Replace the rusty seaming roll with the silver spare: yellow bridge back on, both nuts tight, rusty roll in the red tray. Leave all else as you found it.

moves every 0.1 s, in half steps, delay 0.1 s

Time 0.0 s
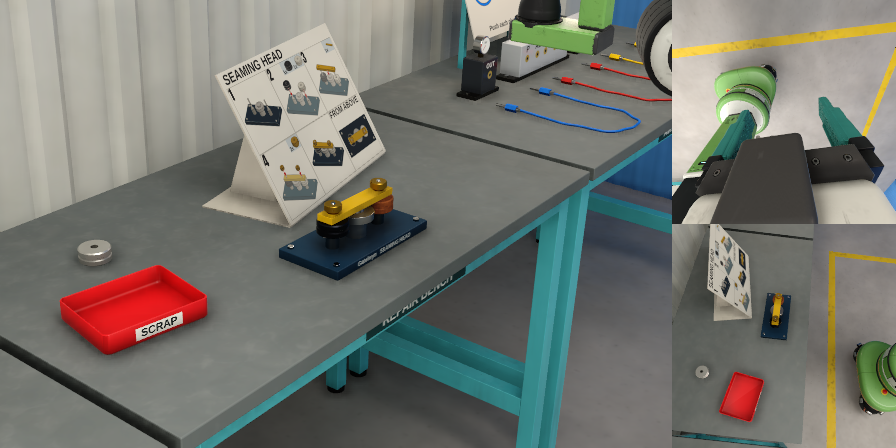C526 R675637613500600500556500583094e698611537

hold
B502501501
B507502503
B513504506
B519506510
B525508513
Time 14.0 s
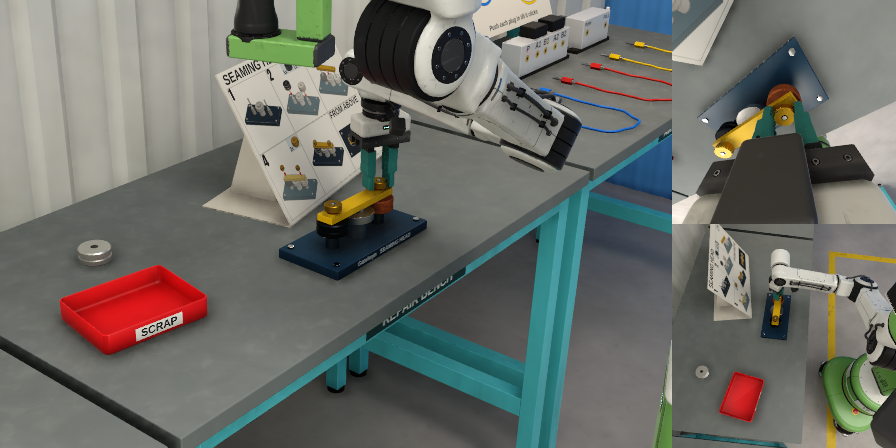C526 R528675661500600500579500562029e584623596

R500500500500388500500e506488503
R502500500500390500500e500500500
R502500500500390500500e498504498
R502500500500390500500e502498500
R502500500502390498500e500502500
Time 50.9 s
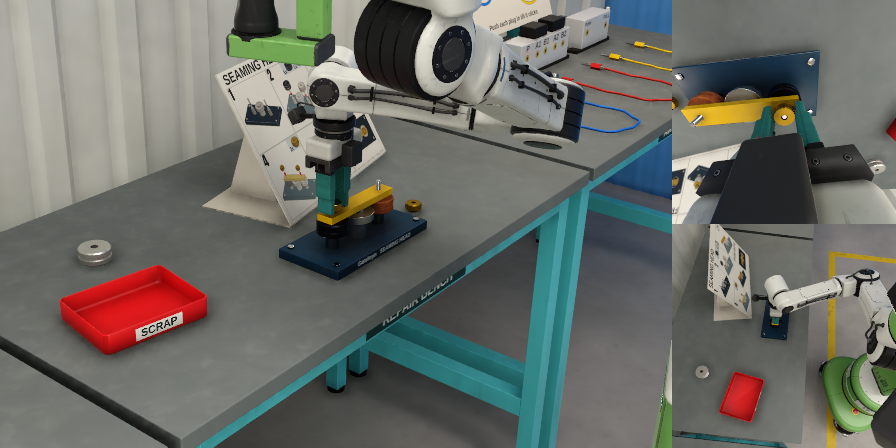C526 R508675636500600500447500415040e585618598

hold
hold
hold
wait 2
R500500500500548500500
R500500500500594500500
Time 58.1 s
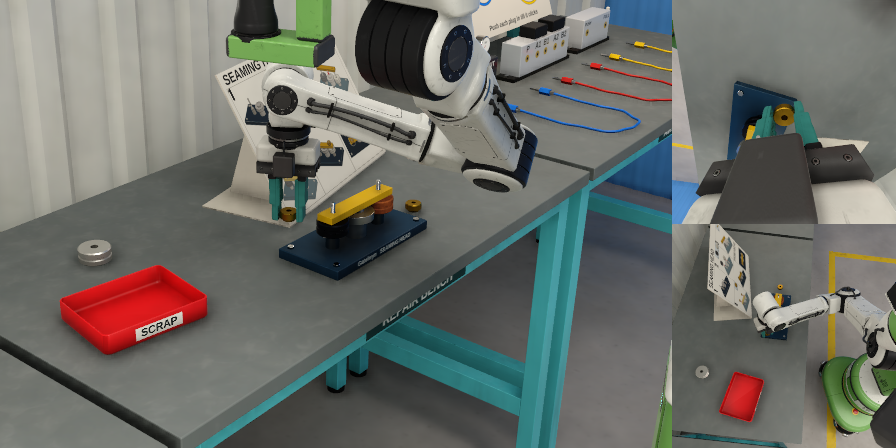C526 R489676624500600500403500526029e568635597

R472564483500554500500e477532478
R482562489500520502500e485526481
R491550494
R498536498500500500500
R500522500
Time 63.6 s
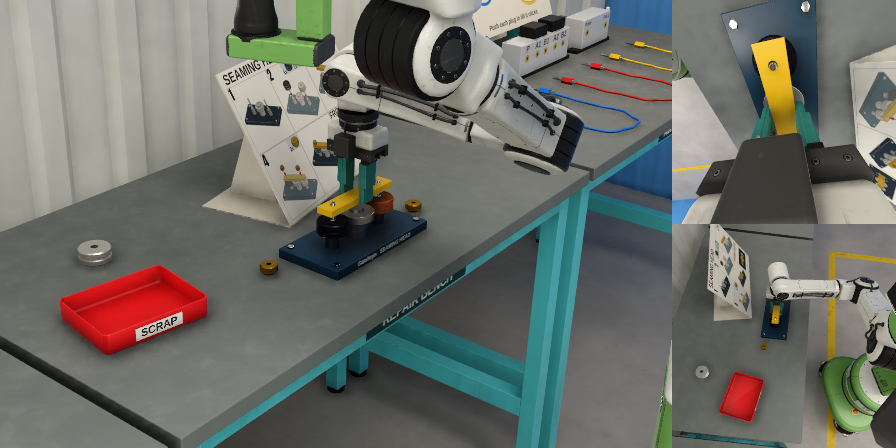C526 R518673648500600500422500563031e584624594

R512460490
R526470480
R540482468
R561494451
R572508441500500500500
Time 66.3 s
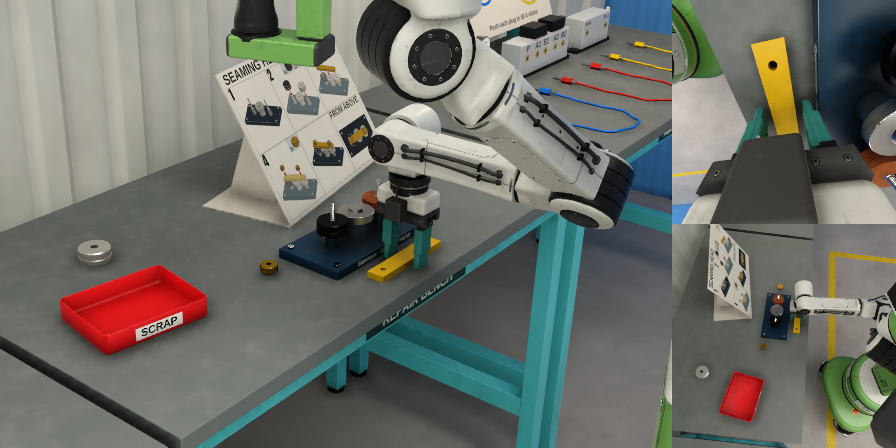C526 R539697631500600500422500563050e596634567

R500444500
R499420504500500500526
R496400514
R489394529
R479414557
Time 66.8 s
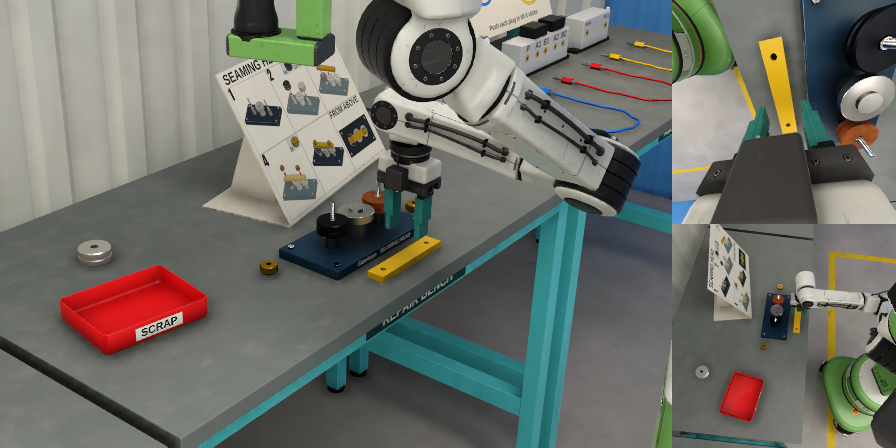C526 R539680632500600500422500563047e598629570

R470442582
R465474594
R467498592
R471522576e451506551
R481540556e449534524
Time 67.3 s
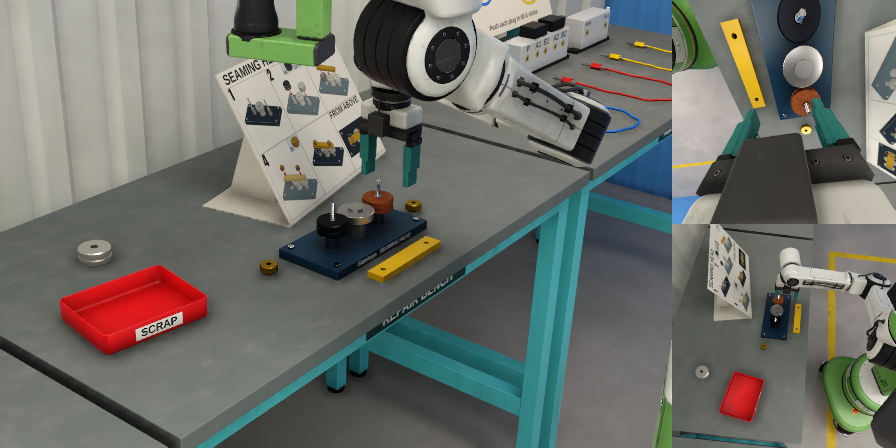C526 R530667654500600499422500563076e587621594

R489556531e461542504
R495562515
R499554504
R500540500
R500528500
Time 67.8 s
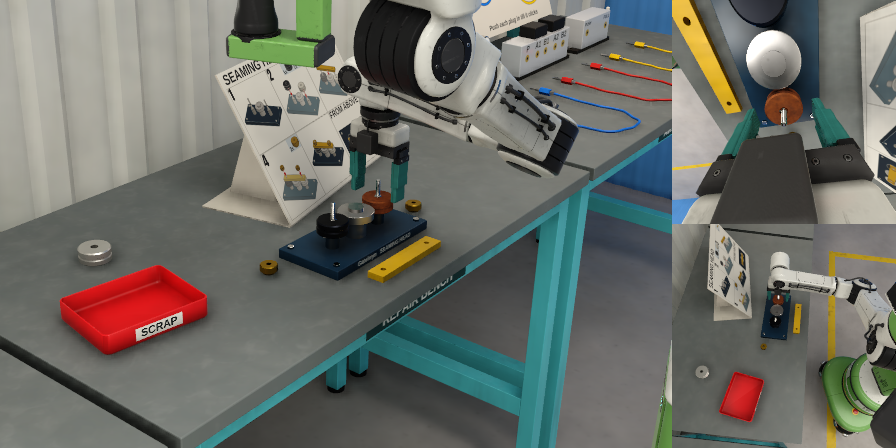C526 R528680661500600500422500563076e582627594

R500516500
R502508500
R502504500500502500469
R500502500
R500502498500500500500
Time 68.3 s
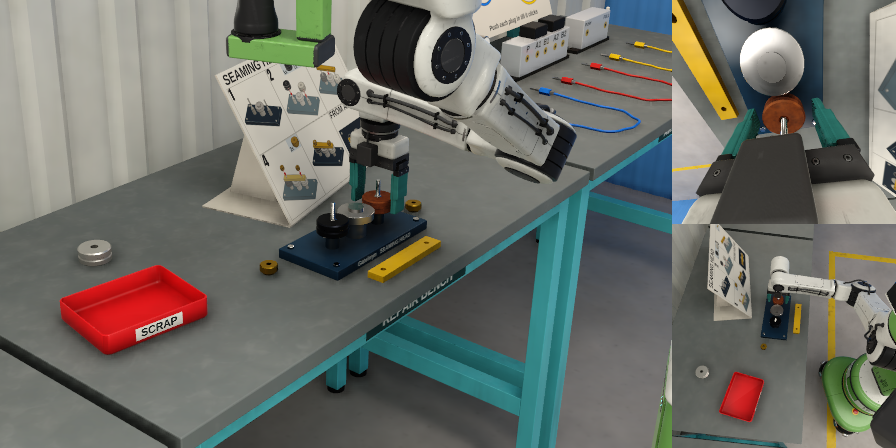C526 R528684661500600500422500563076e581629593

hold
R500500500
hold
hold
hold
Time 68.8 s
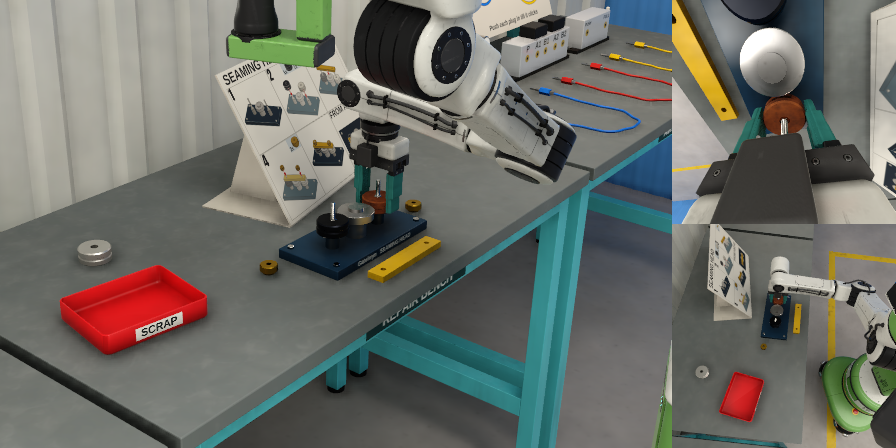C526 R528685660500600500422500563056e581629593

hold
R500486500
R500472500
R500452500
R500438500
R500434500
R498438498e504482511
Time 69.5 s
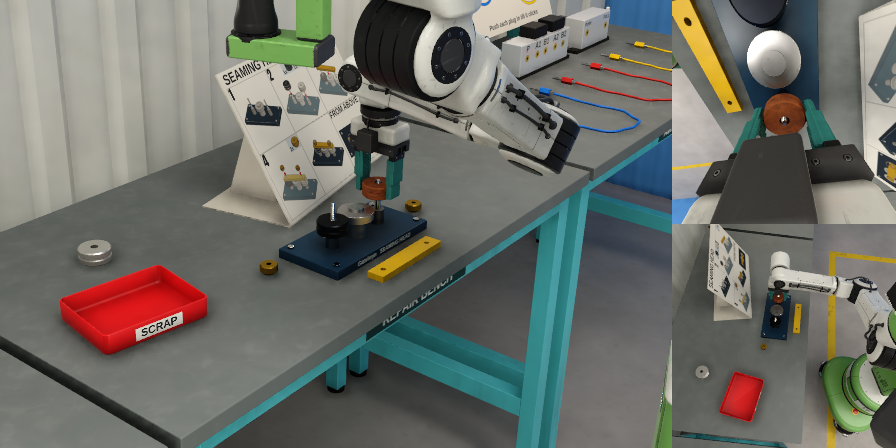C526 R528676660500600500422500563056e583626595

R484450487
R466462472
R443478454
R425490439
R411500427
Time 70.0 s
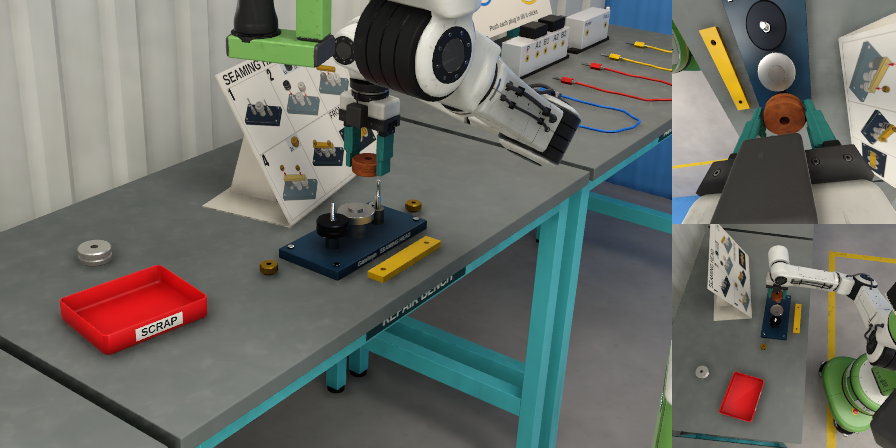C526 R521665655500600500422500563056e582624597

R407502422e459532505
R403502422e450534506
R403504422e454514519
R403506422e457498529
R406508420e447506528
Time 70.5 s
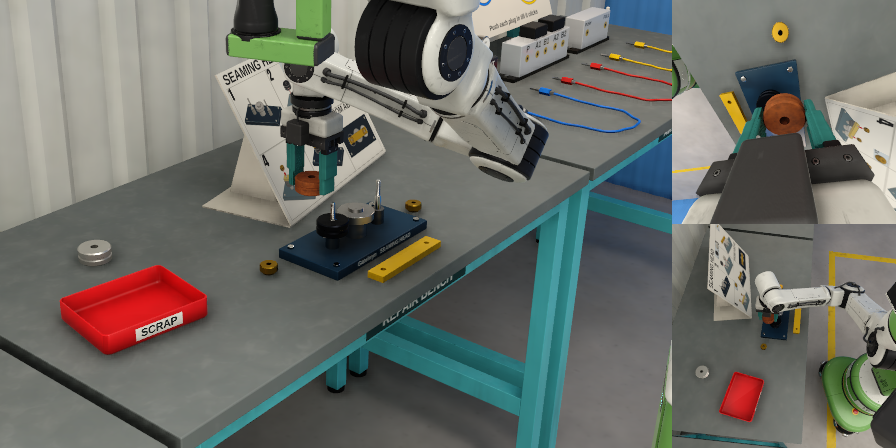C526 R494666632500600500422500563056e569630601

R404508420e434516522
R403508422e432498534
R403510422e426494535
R405512422
R403512422
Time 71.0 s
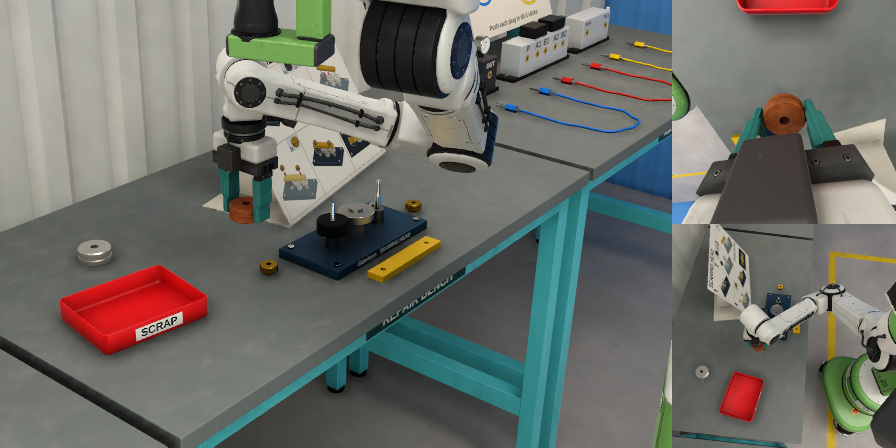C526 R469669611500600500422500563056e549632608

R405510422
R407510422e402504506
R409512424e402486515
R417512434e410486508
R430512444
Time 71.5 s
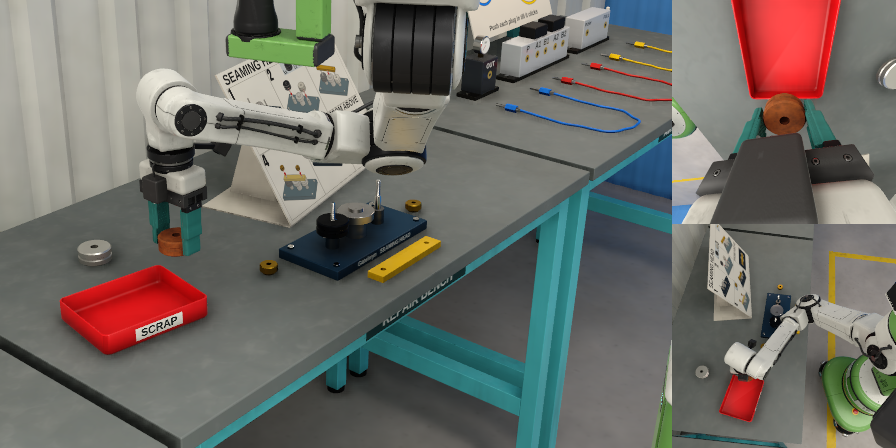C526 R446673592500600500422500563056e528633609

R448514459
R468518473
R486518488
R496514497
R500508502
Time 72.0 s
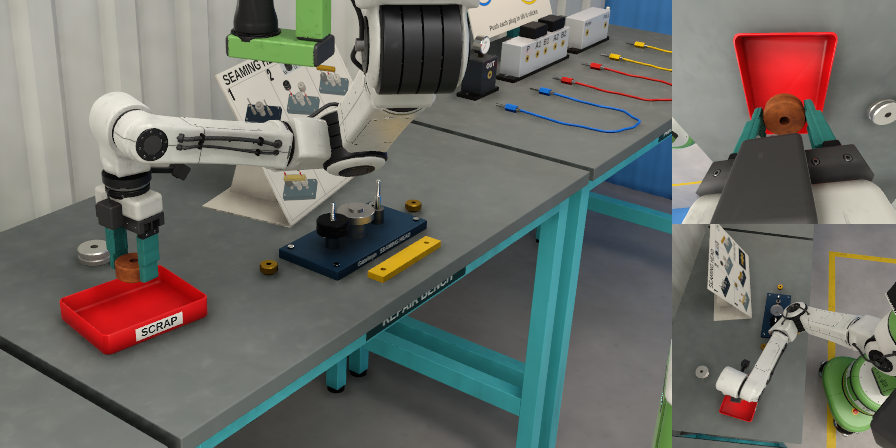C526 R434678582500600500422500563056e515634607

R500504502
R500500500
hold
hold
R500508500
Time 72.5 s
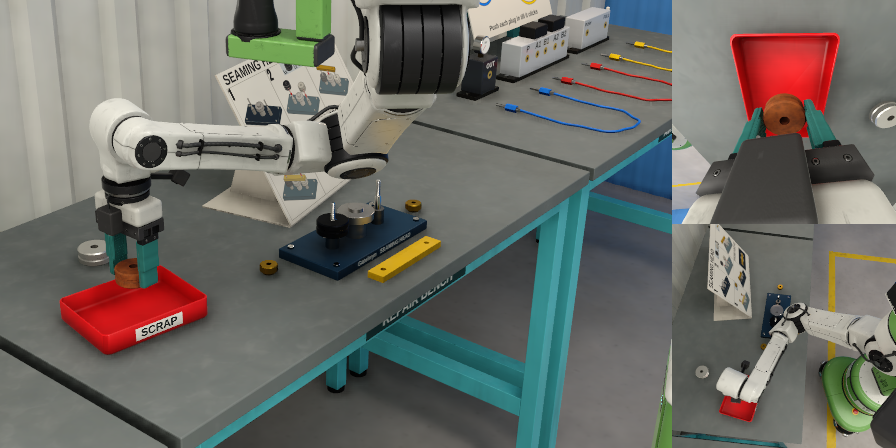C526 R434680582500600500422500563056e515634607

R500522500
R500540500
R502552500
R502548500
R500534500
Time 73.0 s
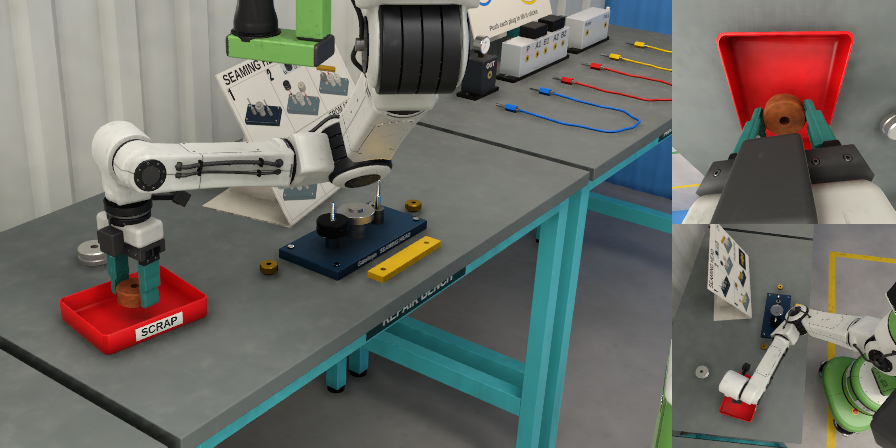C526 R434691582500600500422500563056e517637604

R500522500
R500512498
R502504500
R500504500500500500516
R500502500
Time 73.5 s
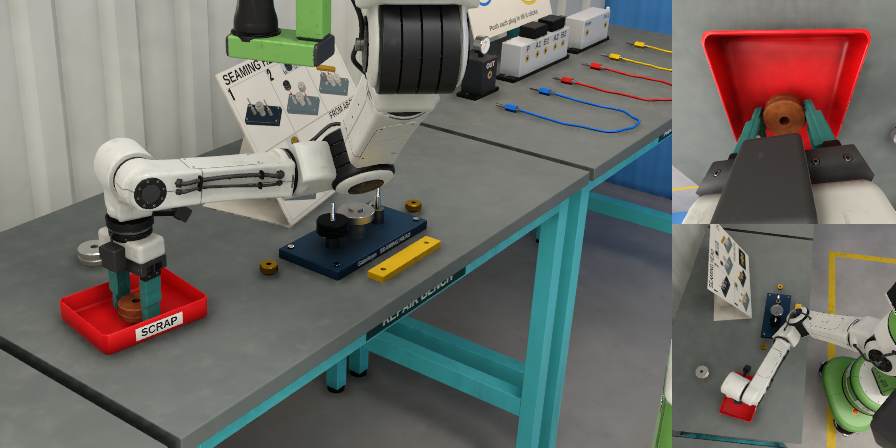C526 R434695582500600500422500563056e517639603

R500500500
hold
hold
hold
hold
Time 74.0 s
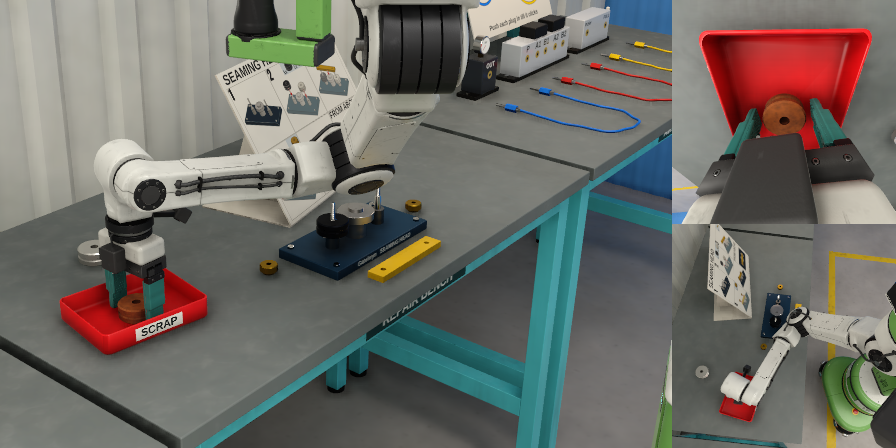C526 R434695582500600500422500563072e517639603

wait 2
R500486500
R500468500
R499442504
R493426515500500500508
R474438550
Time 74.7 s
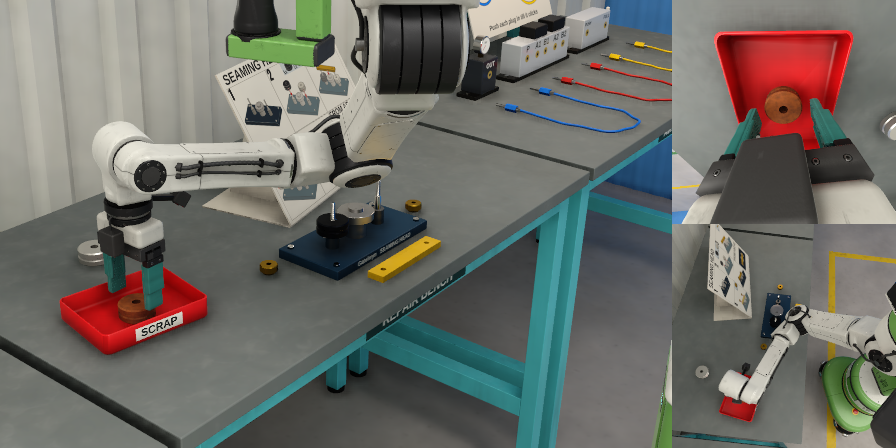C526 R433684584499600500422500563072e516635606

R454462586
R445482605
R442492608e455464513
R442496608e450480498
R445496604e446480495
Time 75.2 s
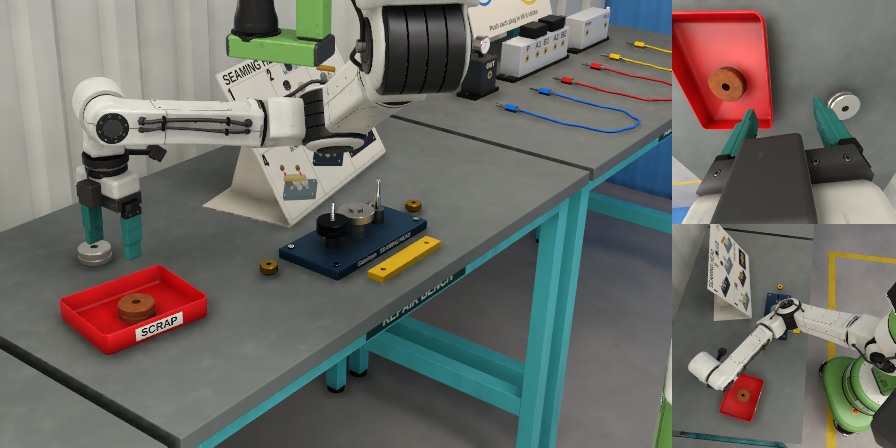C526 R419679609500600499422501563080e504625610

R450498595e445484489
R458502582e447486487
R470512560e458494483
R479516541e468504483
R491518519e484510485
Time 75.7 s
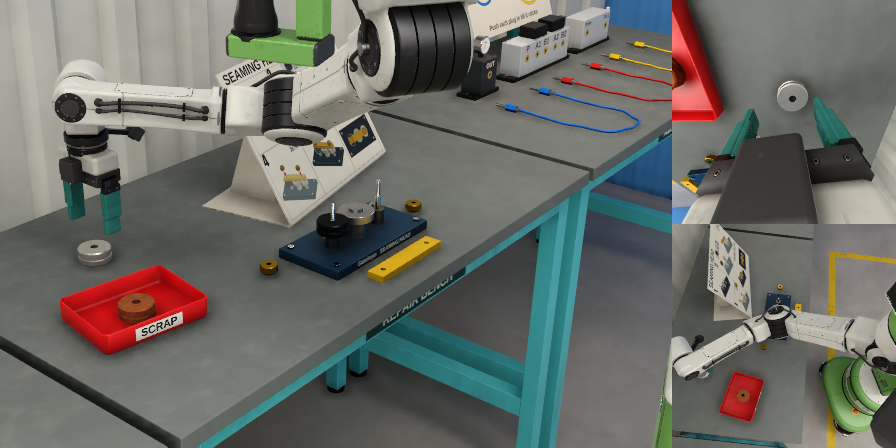C526 R409680628500600499422501563080e492622607

R497518506
R500512500
R500510500
hold
hold
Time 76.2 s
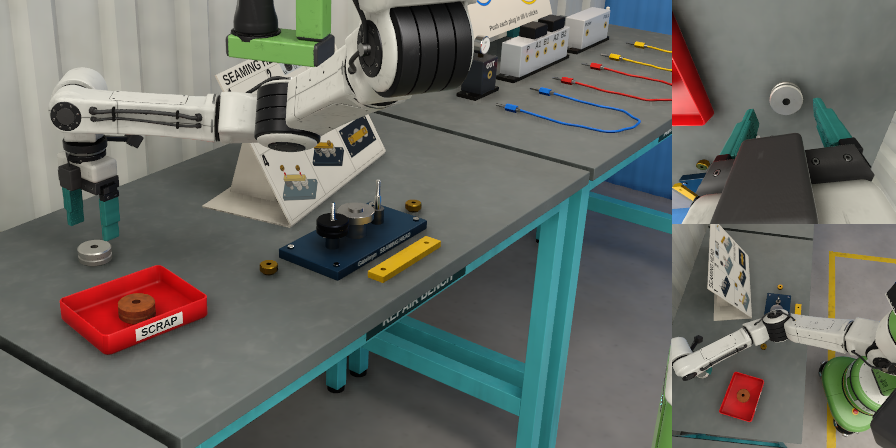C526 R409683629500600500422500563080e491623605

hold
R500508500500500500496
R500520502
R500536502
R501544504
R501540504
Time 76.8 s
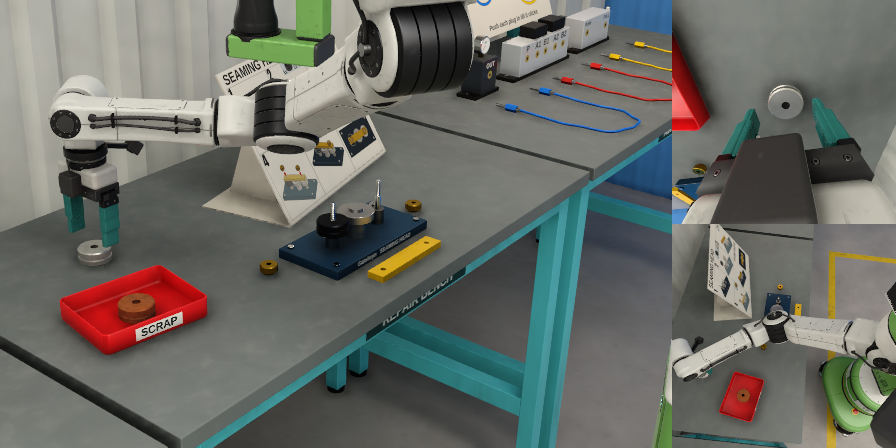C526 R408688629500600500422500563076e490624604

R499530504
R500520502
R500512500
R500506500
R500502500502500500469
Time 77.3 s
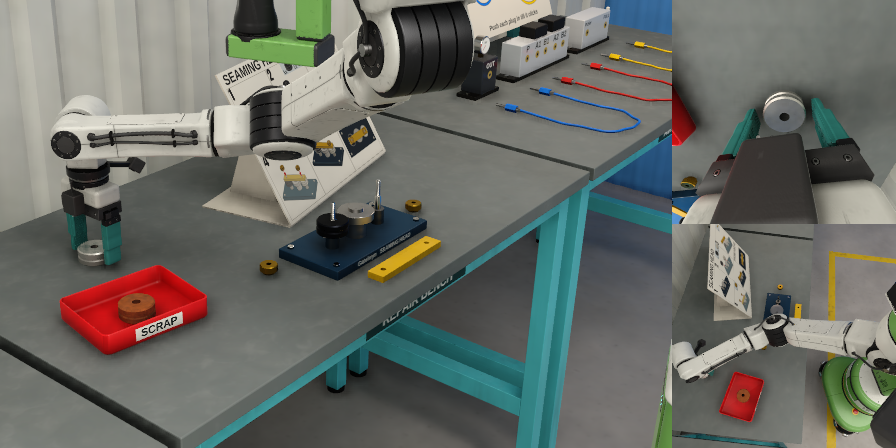C526 R408695630500600500422500563076e489625602

R500500500
R500500500500500500500
hold
R500500500
hold
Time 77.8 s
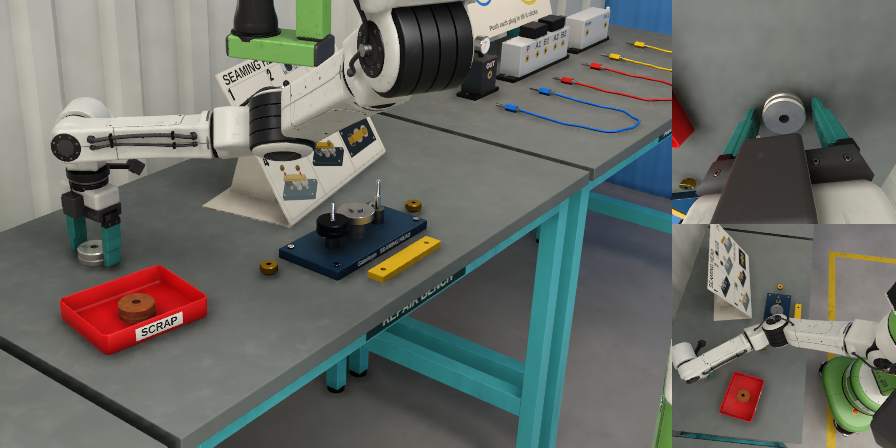C526 R408696630500600500422500563073e489626602

hold
hold
hold
hold
R500486500
R506470501
